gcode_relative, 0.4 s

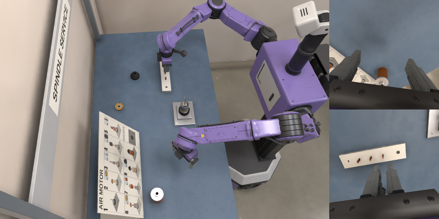R 552 -269 131, 0 0 -100, 10 99 0, 16. L 570 246 194, 1 0 -100, -52 85 0, 94. Base. Camera 722 618 1354, -8 -46 -88, -98 18 0

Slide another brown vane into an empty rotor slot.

T1 G91 G1 X4.0 Y-64.3 Z-47.3
